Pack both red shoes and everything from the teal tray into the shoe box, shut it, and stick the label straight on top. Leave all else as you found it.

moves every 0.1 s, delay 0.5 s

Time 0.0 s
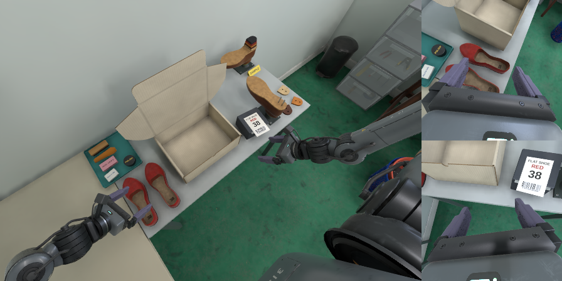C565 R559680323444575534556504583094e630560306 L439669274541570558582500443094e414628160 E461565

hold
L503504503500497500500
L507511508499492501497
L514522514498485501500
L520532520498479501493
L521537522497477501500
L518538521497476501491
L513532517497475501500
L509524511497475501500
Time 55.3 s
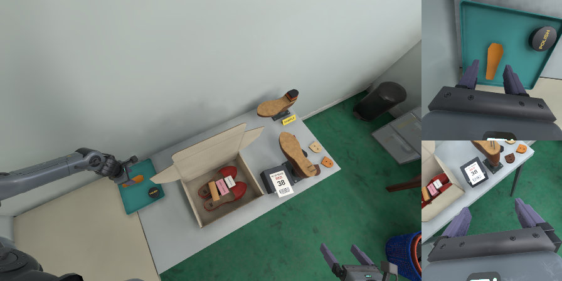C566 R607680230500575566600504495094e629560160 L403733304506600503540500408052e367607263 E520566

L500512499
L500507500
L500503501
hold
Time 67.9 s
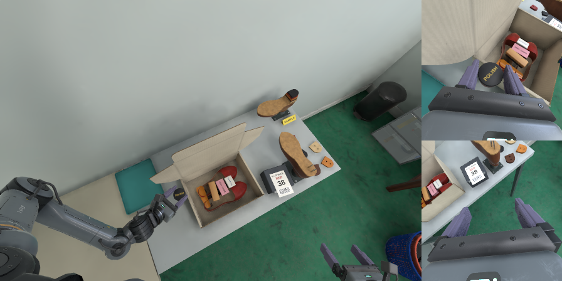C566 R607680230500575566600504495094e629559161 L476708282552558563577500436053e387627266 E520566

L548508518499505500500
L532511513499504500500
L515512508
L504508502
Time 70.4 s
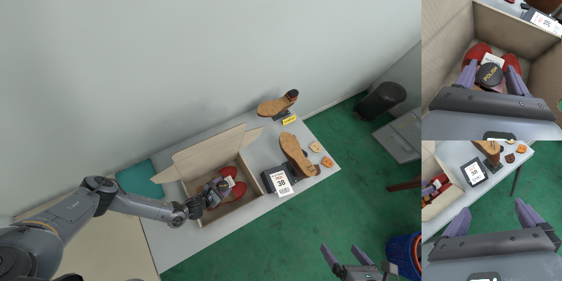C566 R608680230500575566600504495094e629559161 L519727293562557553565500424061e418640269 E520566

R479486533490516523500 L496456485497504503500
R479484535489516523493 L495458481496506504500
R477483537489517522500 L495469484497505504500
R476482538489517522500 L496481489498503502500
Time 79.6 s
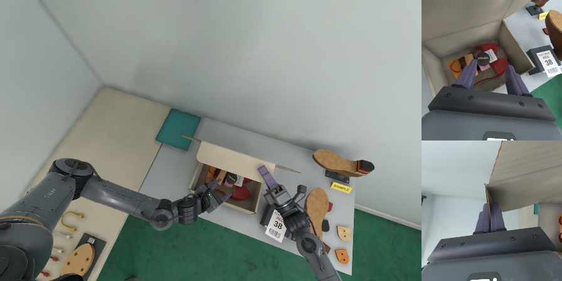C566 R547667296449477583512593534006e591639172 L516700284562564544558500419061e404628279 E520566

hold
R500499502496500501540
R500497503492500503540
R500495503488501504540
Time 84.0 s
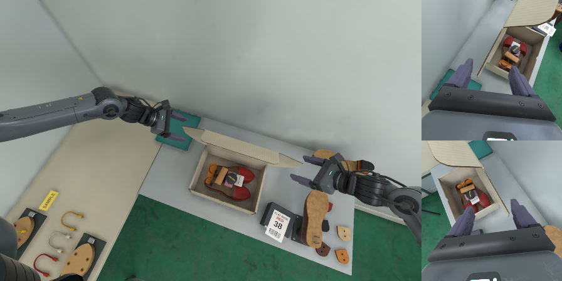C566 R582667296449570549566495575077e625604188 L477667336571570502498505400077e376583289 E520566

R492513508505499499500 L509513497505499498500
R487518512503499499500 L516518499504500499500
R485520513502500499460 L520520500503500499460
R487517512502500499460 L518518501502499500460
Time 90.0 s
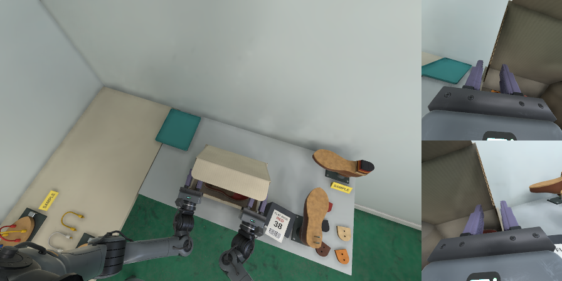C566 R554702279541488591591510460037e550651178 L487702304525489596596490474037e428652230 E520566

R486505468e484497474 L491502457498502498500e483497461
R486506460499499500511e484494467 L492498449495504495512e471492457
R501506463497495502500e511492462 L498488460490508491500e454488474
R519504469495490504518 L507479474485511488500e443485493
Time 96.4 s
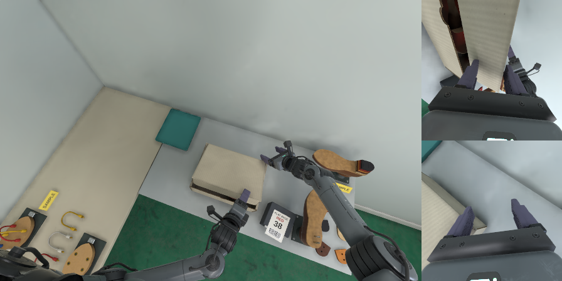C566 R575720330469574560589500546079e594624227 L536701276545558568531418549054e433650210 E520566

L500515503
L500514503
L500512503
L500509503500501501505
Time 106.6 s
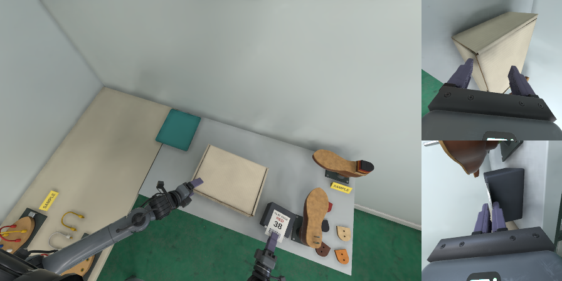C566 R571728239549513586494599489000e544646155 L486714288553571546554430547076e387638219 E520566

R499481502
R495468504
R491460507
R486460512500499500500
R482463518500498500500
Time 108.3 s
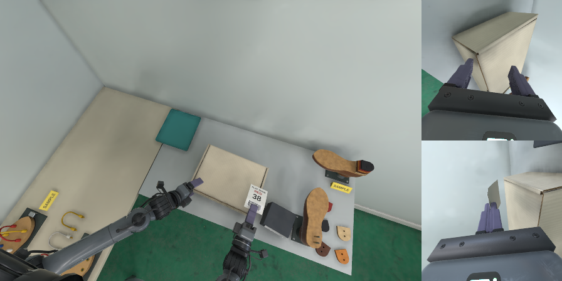C566 R542698269543514589494599488000e543646154 L486714288553571546554430547076e387638219 E520566

R477504523
R486503514
R494502505
hold
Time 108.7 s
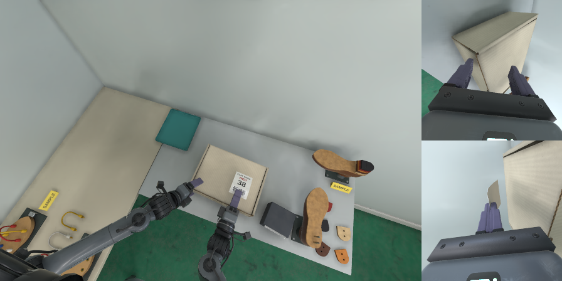C566 R527699284541514590494599487000e532648167 L486714288553571546554430547076e387638218 E520566

hold
hold
Re508503506
Re513504510
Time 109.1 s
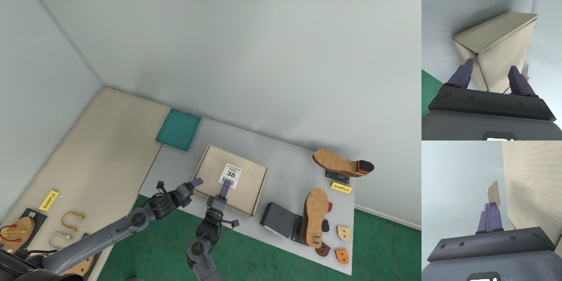C566 R520700291541514590494599487000e525648176 L486714288553571546554430547076e387638218 E520566

Re513504511
Re512504512
R500504500
R501509501498500501500
R500514501496500502500
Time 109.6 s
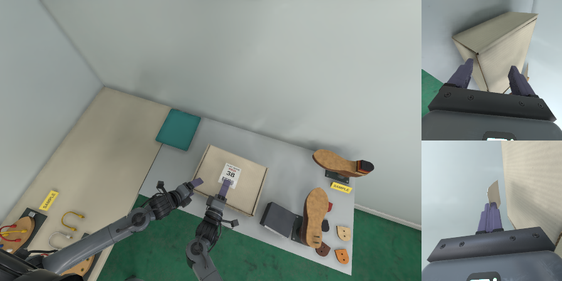C566 R520700291541514590494599487000e528649178 L486714288553571546554430547076e387638219 E520566

R500517501495500502500
R500518500496500502500
R500517500497500502500
R500516500497500501500
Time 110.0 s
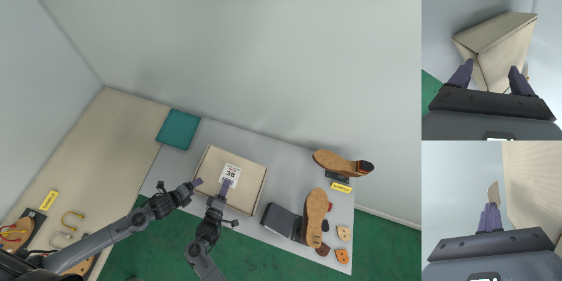C566 R520701291541515590494599487000e531650181 L486714288553571546554430547076e387638218 E520566

R500515501497500501500
R500512501498500501500e500500508
R501509500498500501516e503500508
hold
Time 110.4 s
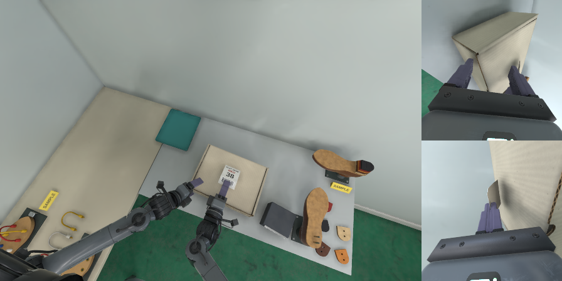C566 R520709291540521589491598481000e529650183 L486714288553571546554430547076e387638218 E520566

R500500500
R499498500
hold
hold
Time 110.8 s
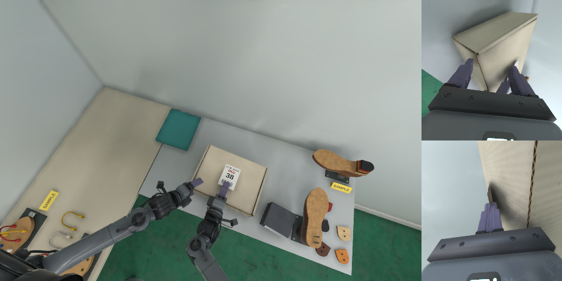C566 R520715292540525588490597477000e529649187 L486714288553571546554430547076e387638219 E520566

hold
hold
R498499496
R496498491
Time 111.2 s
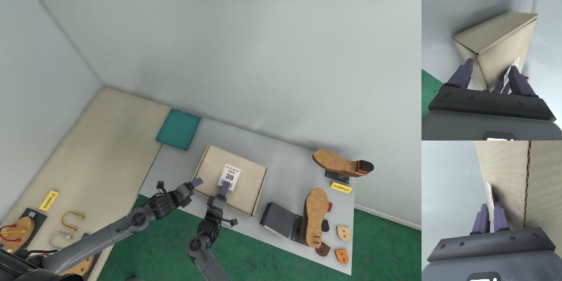C566 R520715292540526588489597476016e529650187 L486714288553571546554430547076e387638219 E520566

R494495485499500500500
R494491484496500501500
R498485493490500504500 L500503500499500502500
R503481506486500507500 L499507500496500504500
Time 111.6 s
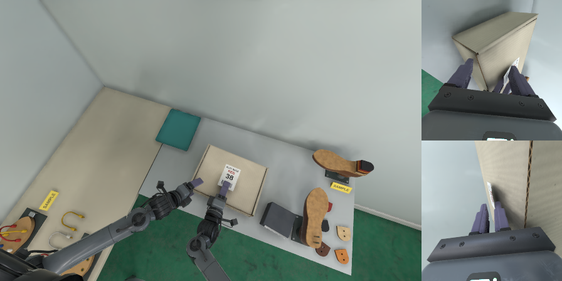C566 R520715292540526588489597476016e529650186 L486714288553571546554430547076e387638218 E520566

R510488524487500506500 L500512500494500507500
R515499538490500504500 L498514500493500509500
R518503544493500503500 L498516498492500509500
R518505542493500503500 L498516499492500509500
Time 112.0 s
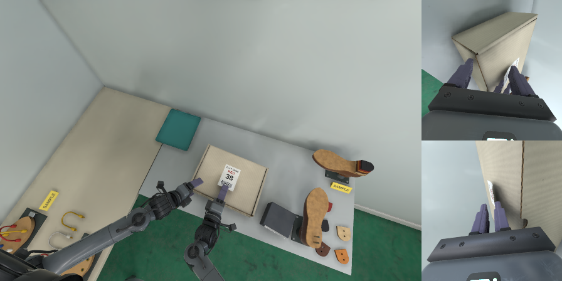C566 R518712286539531586488595471016e533650178 L486714288553572546554430547076e387638219 E520566

R517509536493500503500 L499514498494500506500
R513512530495500503500 L499511499497500503500
R507514517 L499507499
R503514506 L500504499
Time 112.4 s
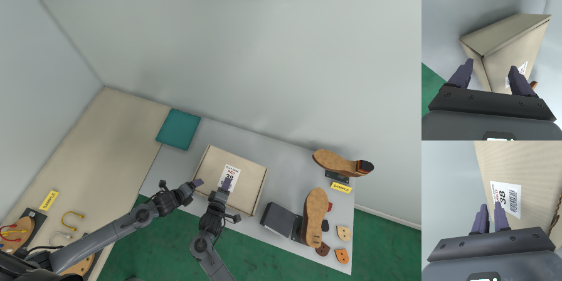C566 R523708298536549579480587455016e537651185 L485720288544581539561441553076e391641222 E520566

R501510501 L500504499
R500505500 L500504499499500501500
hold
hold
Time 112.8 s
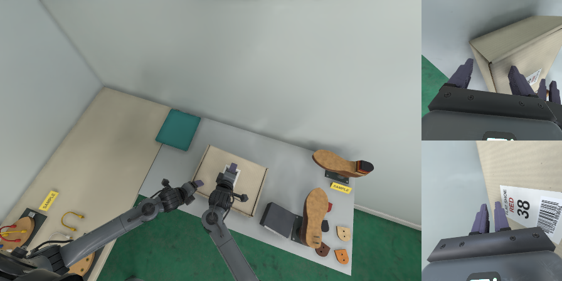C566 R530712313534557575476582448016e537650197 L485725288538587533565450557076e394642224 E520566

R499502498
R498502495
R495502489499499500500
R493503483
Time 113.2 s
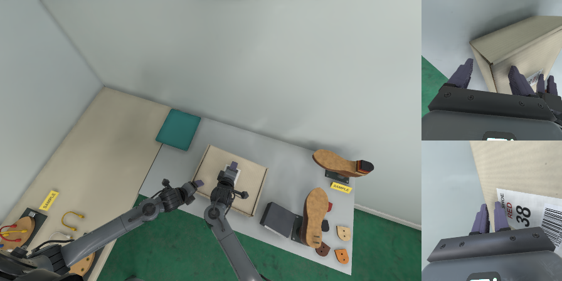C566 R530716313534557575476582448016e537650198 L485726288538586533565450557076e394642224 E520566

R492503479
R491503477
R490503476
R490503475
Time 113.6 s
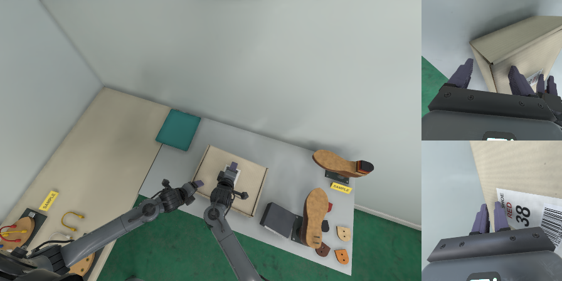C566 R529716312534557575477582448016e537650196 L485726288538586533565449556076e394642224 E520566

R490503475
R491503476
R492503479
R493503482
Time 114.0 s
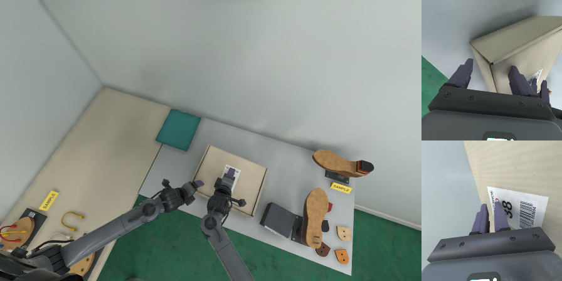C566 R526716304533557575477582448016e536651190 L485726288538586533565449556076e394642224 E520566

R494503485
R495502489
R497502493
R499502495
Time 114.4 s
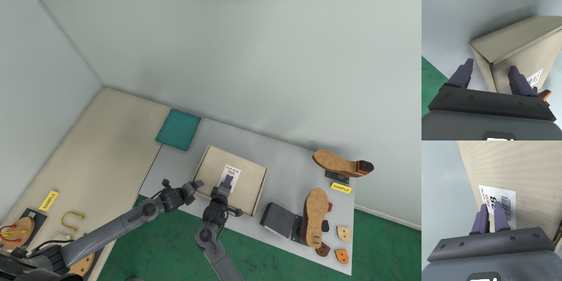C566 R522716295533556575477583448016e535651183 L485726288538586533565449556076e394642224 E520566

hold
hold
R499498496499500500512 L498494498499500501506
R499493495499500500536 L496484495499500500514
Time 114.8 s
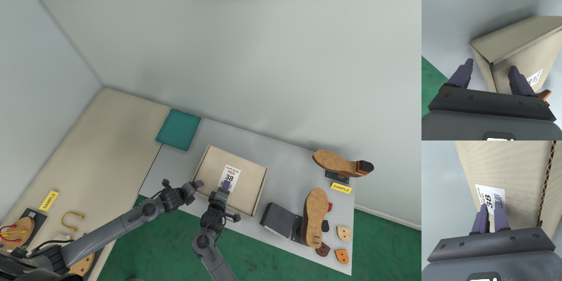C566 R520716292533556575477583448016e535651181 L485726288538586533565449556076e394642224 E520566

R499486494 L490473489502500497500
R500480492500500500540e507500490 L483468484505500494518e469479482
R500478485500501500540 L478470479508500491500e464471477
R500478479500500500540 L476474477510500488500e463466476
R499479472500500500538 L473478475513500486500
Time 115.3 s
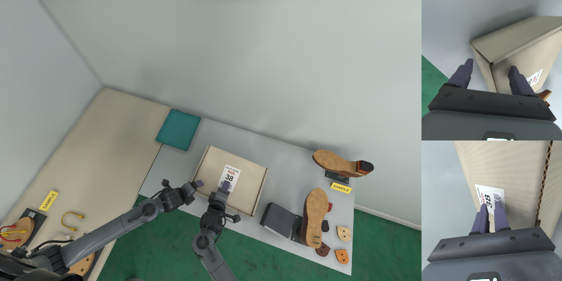C566 R520716291533557575477582448016e535651180 L484723287538586533565450557076e392641223 E520566

R500479467 L474481475514500485500
R500481461 L480486481511500488500
R501484460 L488492489508500492500
R502490469 L495496495
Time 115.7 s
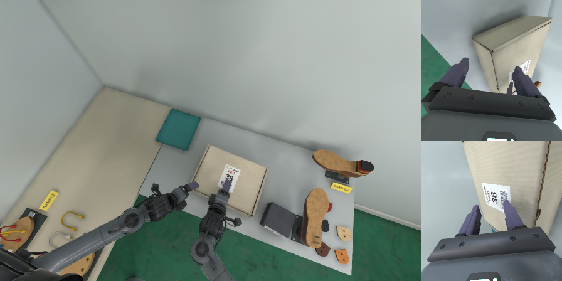C566 R520708287534557575477582448056e537651175 L478712281545581539561441553094e381633217 E520566

R501495480 L498499499
R499498492
hold
R500500500
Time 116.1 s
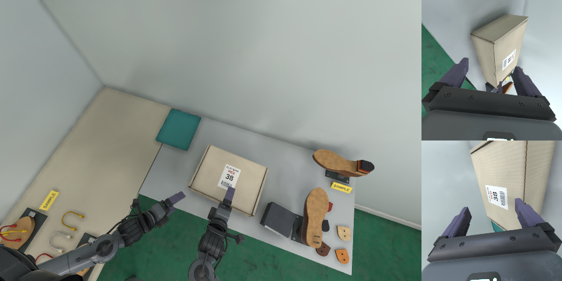C566 R519698270533558575476582447094e542648159 L466703271560561552546421540094e368617207 E520566

hold
hold
hold
hold
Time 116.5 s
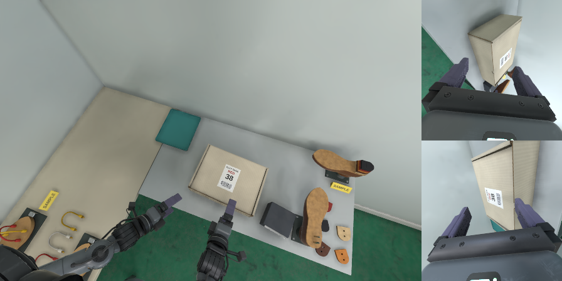C566 R520696262533557575477582448094e543646155 L465702270561558553544419538094e367617207 E520566

hold
hold
hold
hold
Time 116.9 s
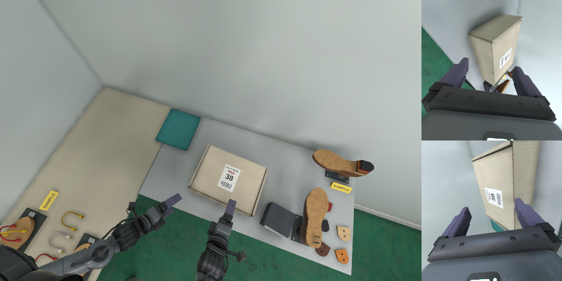C566 R520695262534557575477582448094e543646155 L465703270561558553544419538094e367617207 E520566

hold
hold
hold
hold
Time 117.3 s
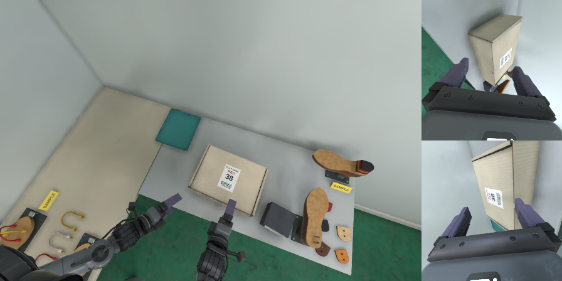C566 R520696262534557575477582448094e543646155 L465703270561558553544419538094e367617207 E520566

done
